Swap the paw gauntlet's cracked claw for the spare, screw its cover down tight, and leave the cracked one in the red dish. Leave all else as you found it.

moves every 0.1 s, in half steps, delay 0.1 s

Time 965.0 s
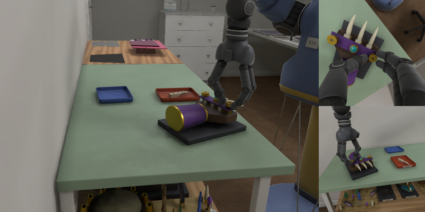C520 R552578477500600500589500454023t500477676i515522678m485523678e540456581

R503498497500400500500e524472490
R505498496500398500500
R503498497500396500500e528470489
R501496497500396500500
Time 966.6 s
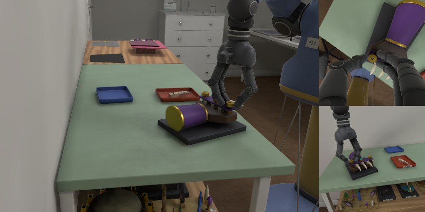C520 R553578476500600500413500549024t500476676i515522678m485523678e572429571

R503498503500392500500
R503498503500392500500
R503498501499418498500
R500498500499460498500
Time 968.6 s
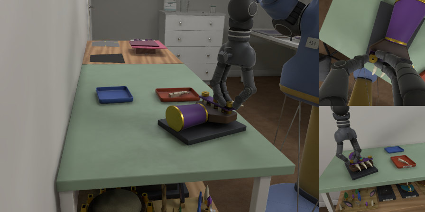C520 R553578476500600500445500584014t500481676i515518677m485518678e549446578

R500496500500602500500e471534503
R500496500501602502500
R500496500501602502500
R500498500501602502500
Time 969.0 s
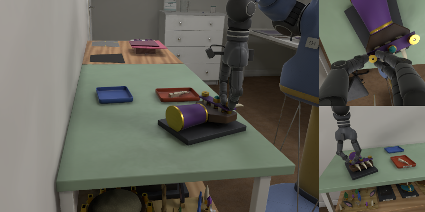C520 R553578476500600500518500598014t500481676i515517677m485517678e543453580

R500496500500596500500e477534501
R500496500500590500500e489516500
R503498501501588502500
R503496501501592502500e485524500
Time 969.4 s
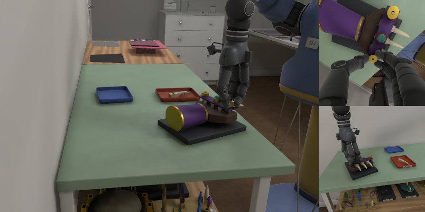C520 R552578476500600500577500564014t500481676i515518678m485517678e540458580

R501496502500598500500
R501496502500600500500e479532502
R503498501500602500500
R505496502501602502500
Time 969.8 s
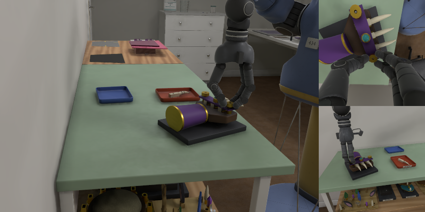C520 R552578477500600500600500496014t500481676i515518678m485517678e535464582

R503496503501602502500e484530498
R504496500500600500500
R504496500500596500500e487528499
R504498500500598500500
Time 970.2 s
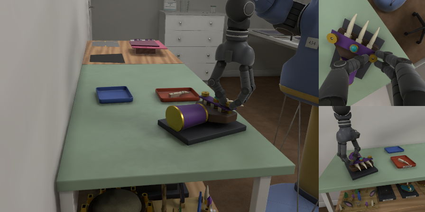C520 R552578477500600500571500429014t500481676i515517677m485517678e532470582

R504496500501598502500
R504496500500596500500e490526496
R504496500500592500500e498504496
R504496500500590500500e506488498
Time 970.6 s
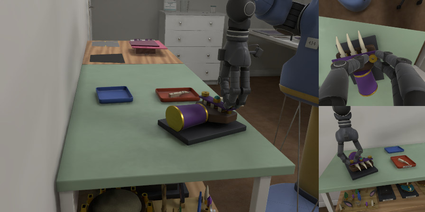C520 R552578477500600500507500400014t500481676i515518678m485517678e530474582

R506496498501592502500
R506496498500590500500e494518496
R504496498500562500500
hold
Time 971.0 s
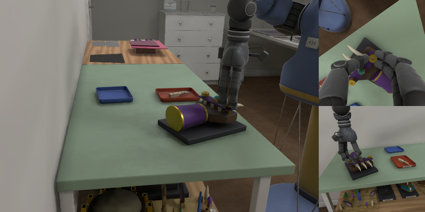C520 R553578477500600500446500416014t500481676i515517677m485517678e530475582

hold
R502496499500500500500
R502496499500498500500t500507498i500496499m500495499
R502496499500490500500t500503499i500498499m500498499e507484501
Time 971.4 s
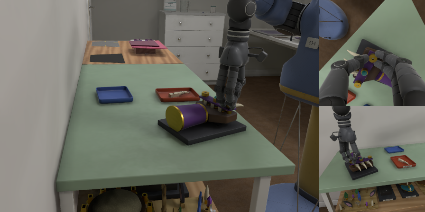C520 R553578477500600500442500418014t500481676i515517678m485517678e530475582

R502496499500476500500t500499500i500501500m500501500e518462501
R502496499500446500500t500498500i500502500m500502500e520460501
R503496501500418500500t500497500i500503500m500504500
R500496500500406500500i500503500e513474501
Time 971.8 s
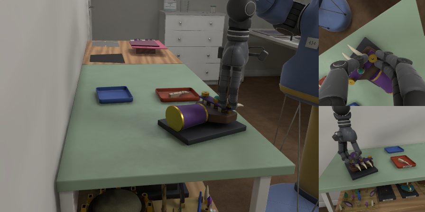C520 R553578477500600500476500403019t500478677i515520678m485519678e533467582

R500496500500404500500
R500496500500402500500m500502500e516474498
R502498499500402500500t500499500
R502498499500404500500i500501500e517474495
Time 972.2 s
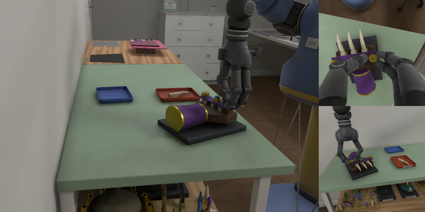C520 R552578477500600500546500411022t500477677i515522678m485522678e537461582

R501498497500410500500m500501500
R501496497500412500500
R501498497500408500500
R501498497500402500500
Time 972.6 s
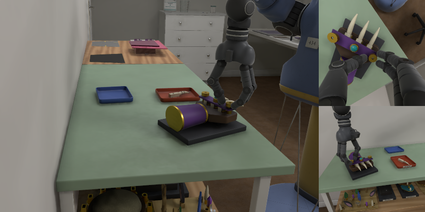C520 R552578477500600500592500460024t500476677i515523678m485522678e541456581

R501498497500398500500
R503496497500398500500
R503498497500398500500e526474489
R503496497500398500500
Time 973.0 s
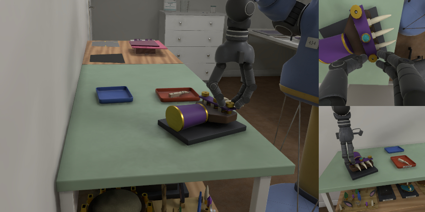C520 R552578476500600500594500534024t500476677i515523678m485522678e546450579

R506496498500398500500
R506496498500398500500e530470488
R504498498500398500500
R504498498500398500500e536468488
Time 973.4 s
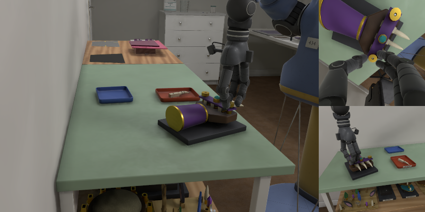C520 R552578476500600500545500589024t500476677i515523678m485522678e553443577

R504498500500396500500
R504496500500394500500
R506498500499392498500e539470484
R504498500499392498500
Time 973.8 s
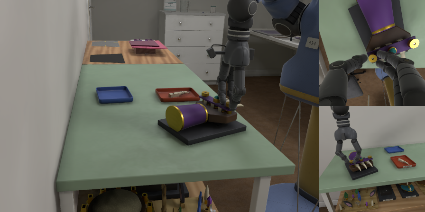C520 R553578476500600500469500595024t500476677i515523678m485522678e561435575

R504496500500394500500
R505498502500394500500
R503498503500392500500e546476481
R503498503500392500500
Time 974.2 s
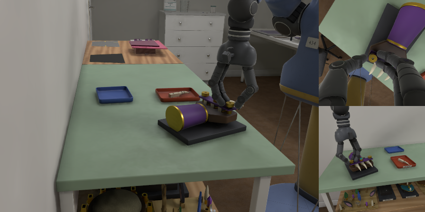C520 R553578476500600500410500544024t500476677i515523678m485522678e571429571

R503498501500394500500
R503498501499392498500
R503498501499410498500
R501496502500450500500e524492484
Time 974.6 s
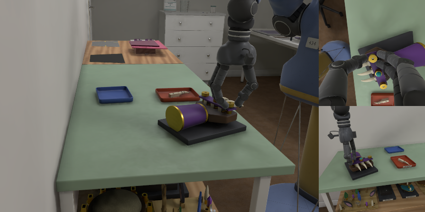C520 R554578477500600500404500471024t500476677i515523678m485522678e580424568

hold
hold
R504500498
hold
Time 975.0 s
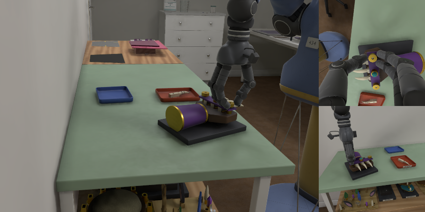C520 R553578477500600500407500464024t500476677i515523678m485522678e582424567

hold
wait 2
R504498498500502500500t500505500i500496500m500495500e487508501
R506498498500506500500e480512504
R504498498500518500500t500505500i500496500e476514505
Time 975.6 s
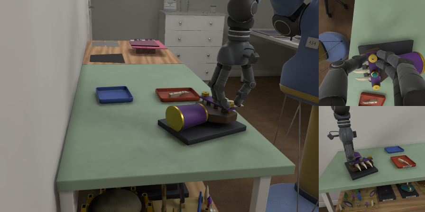C520 R554578477500600500406500465020t500478677i515521678m485521678e580424568

R502498499500536500500t500505500i500495500m500501500
R504496498501566502500t500500499m500501500
R503498497501590502500t500502499i500499500m500498499
R503498497500602500500t500505498i500497499m500494499
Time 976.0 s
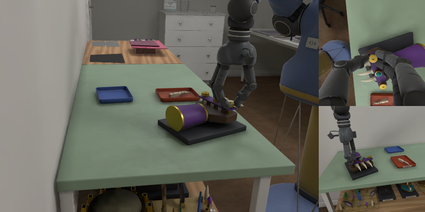C520 R554578476500600500400500501016t500481677i515518679m485521678e574428570

R502498499500606500500t500509497i500495497m500491497
R502498499501608502500t500509497i500494498e454532510
R502498499501606502500t500509497i500494498
R504498498500608500500m500493498
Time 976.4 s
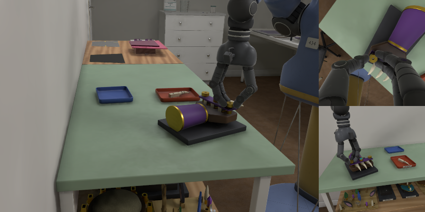C520 R553578476500600500430500571014t500482676i515517678m485519678e563434574

R502498499500608500500e455536507
R502498499501606502500
R504498500501606502500
R504498500500608500500e460540508
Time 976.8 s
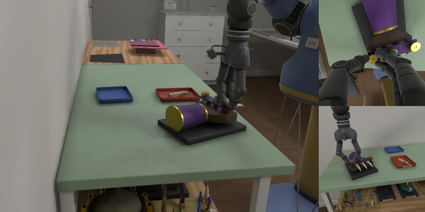C520 R553578476500600500502500600014t500482676i515517678m485519678e554441577

R503498501500606500500
R504498500500604500500
R504498500502602499500e468538502
R504498500502602499500
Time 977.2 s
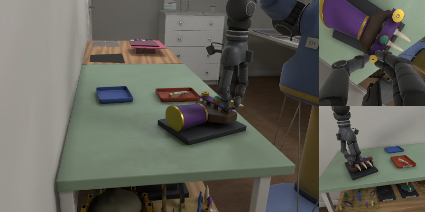C520 R552578476500600499572500570014t500482677i515517678m485519678e547448579

R506498500501602502500
R506498500501600502500e473536502
R506498500500600500500
R506498500500602500500e475536502
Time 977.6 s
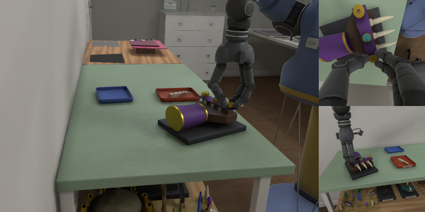C520 R552578477500600500600500502014t500482677i515517678m485519678e541456581

R506498500500600500500
R506498500500600500500e478534498
R506498498500602500500
R506498498500602500500
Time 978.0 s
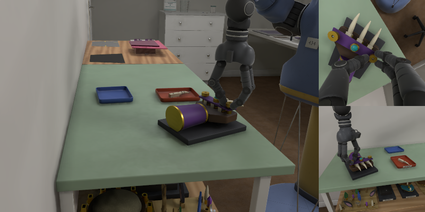C520 R552578477500600500574500433014t500482677i515516678m485518678e536462582

R506498498500600500500e484532498
R506498498501598502500
R506498498501596502500
R506498498500596500500e486530497
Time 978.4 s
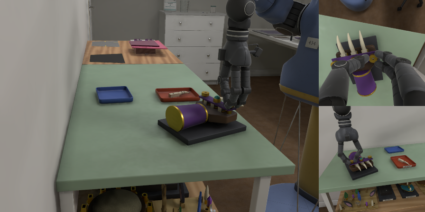C520 R553578478500600500510500401013t500482677i515516678m485519678e532469582

R506498498500596500500
R506498498501592502500
R504498498500560500500
R504498498500524500500
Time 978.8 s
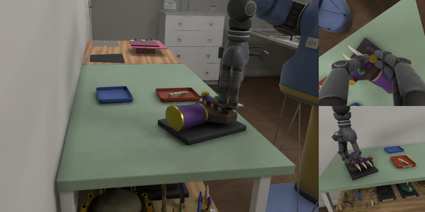C520 R553578477500600500446500416013t500482677i515516678m485519678e530474581

Re502498499
hold
hold
R502498499500488500500t500508497i500497499m500495498e508482499
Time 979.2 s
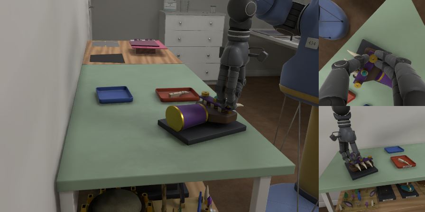C520 R553578477500600500442500418013t500482677i515517678m485519678e531473581

R502498499500472500500t500503499i500499500m500498500e518462501
R502496499500444500500t500499500i500501500m500501500
R500496500500418500500t500498500i500502500m500502500e515470500
R500496500500402500500t500497500i500503500m500503500
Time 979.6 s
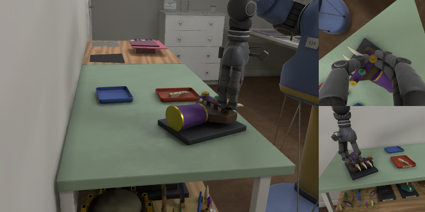C520 R553578477500600500469500405016t500480677i515518678m485520678e534466581

R500496500500400500500t500496500i500504500m500504500e517470500
R501498497500398500500
R501496497500398500500m500501500e520472496
R500498500500402500500
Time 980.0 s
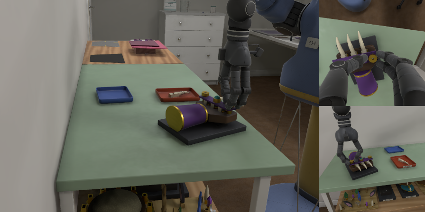C520 R553578477500600500541500409024t500476677i515521678m485523678e539459581

R499498498499408498500i500501500
R501498497499412498500
R501498497500408500500
R503496497500402500500
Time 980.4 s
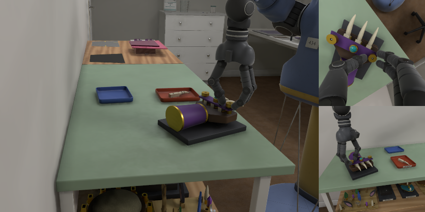C520 R552578477501600500590500456024t500476677i515522678m485523678e542454581

R503496497500400500500
R504498498500400500500e525472492
R504498498500400500500
R505496496500398500500e530468490
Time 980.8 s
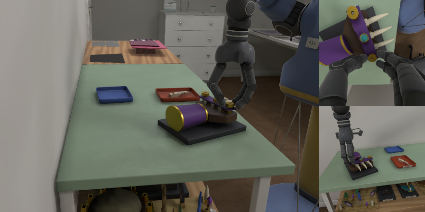C520 R552578477500600500596500528024t500476677i515522678m485523678e548448579

R503496497500396500500
R504498498500396500500e532470489
R506498498499394498500
R506498498499392498500e536468488
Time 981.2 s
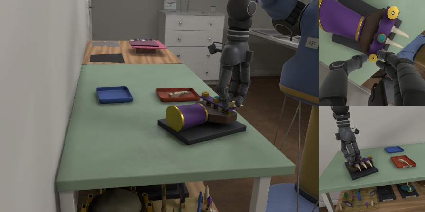C520 R553578476500600501549500587024t500476677i515522678m485523678e555441576

R504498500500394500500
R504498500500392500500
R504498500499394498500e540474486
R504498500497396499500
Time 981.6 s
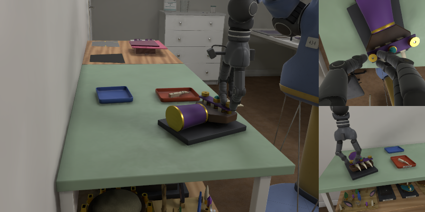C520 R553578476500600501471499596024t500476677i515523678m485523678e564433573

R504498500498430501500
R503498501500472500500
R502498499
hold
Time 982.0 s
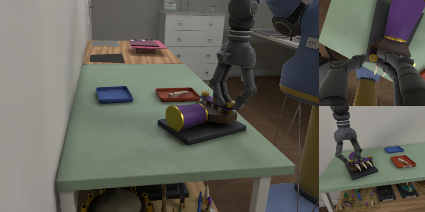C520 R554578476500600500435500576024t500476677i515523678m485523678e568431572

hold
hold
R504498498500502500500t500506500i500495500m500494500
R502498499500506500500e481514501
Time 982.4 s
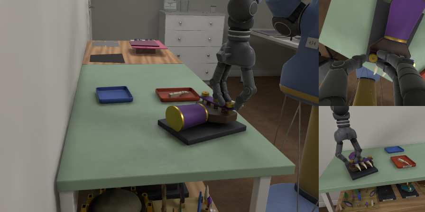C520 R554578476500600500436500577023t500477677i515522678m485522678e568431572

R500498500500518500500t500506500i500495500m500494500e476518503
R500498500501536502500t500506499i500500499m500499499
R501498497501566502500t500504498i500497499m500497499
R501498497501592502500t500508496i500495498m500494497
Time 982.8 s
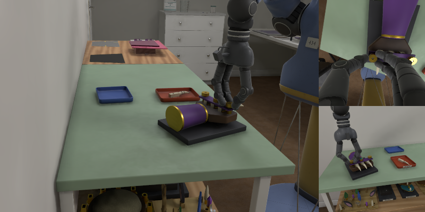C520 R553578476500600500459500591016t500482677i515520678m485519678e563434574

R498500501500606500500t500511495i500490497m500490497
R498498501500606500500e457538511
R500498500501606502500
R501498502501604502500m500493498
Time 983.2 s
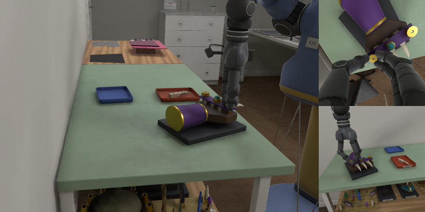C520 R553578476500600500536500593013t500482676i515518678m485517678e554442577

R501498502501602502500e464536508
R501498502501602502500
R501496502501604502500e469536504
R502498504500602500500
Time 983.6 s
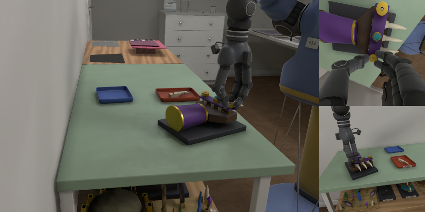C520 R552578476500600500590500543013t500482676i515518678m485517678e546449579

R503498503500602500500e471536503
R503498503500604500500
R505496502501604502500
R505498502501604502500e478534498
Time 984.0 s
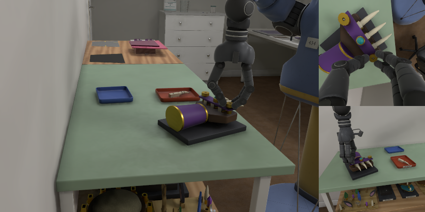C520 R552578477500600500595500468013t500482676i515518678m485517678e540457581

R507498501500600500500
R507498501500598500500e478534500
R507498501500598500500
R506498500502598499500e483532496
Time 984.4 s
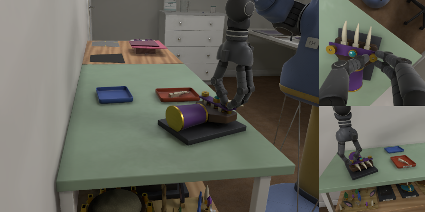C520 R552578477500600500549500413013t500482676i515518678m485517678e535463582

R506496500500598500500
R508498499500596500500
R508498499500598500500e487530494
R507496497500598500500e491526493
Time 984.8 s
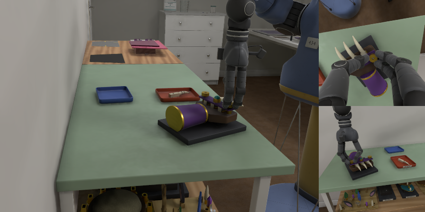C520 R553578478500600500478500402013t500482676i515517678m485517678e532469582

R507496495501596502500e489528494
R503498497500570500500t500509497i500497499e491522495
R502498499500530500500i500499499
Ri500499499m500490496
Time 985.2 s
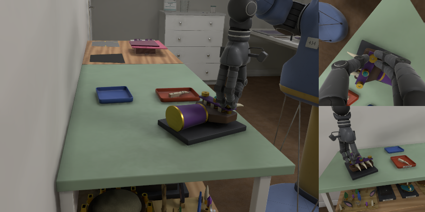C520 R553578477500600500435500424013t500482676i515515677m485519679e531472581

R502498499500496500500t500510496i500498499
hold
hold
hold
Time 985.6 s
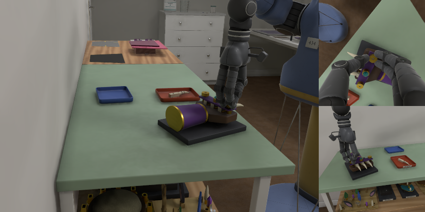C520 R553578477500600500436500423013t500482676i515516677m485519678e531472582

hold
R504498498t500505498i500499499m500494498e502496499
Rt500501500i500499500m500499500e507488497
R506498500t500499500i500501500m500501500
Rt500497500i500503500m500503500
R504498498t500496500i500504500m500503500
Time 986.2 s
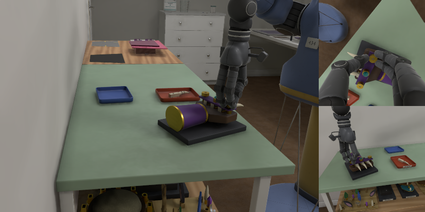C520 R554578477500600500436500423015t500481677i515517677m485521679e532470581

Rt500494500i500507500m500504499
Rt500495500m500504499
Rm500502500
hold
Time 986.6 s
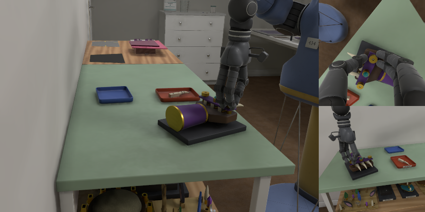C520 R554578477500600500436500423026t500475677i515523677m485525678e532470581

Ri500501501m500499500
hold
R501496502
hold
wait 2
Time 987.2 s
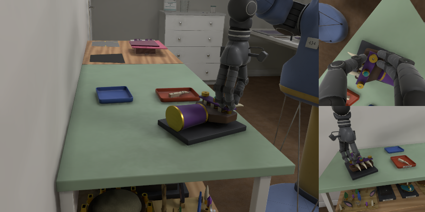C520 R554578477500600500436500423028t500474677i515524678m485525678e532470582

R504482498e513474499
R504466498e527446502
R504458498e534436504
R502464499e532446504
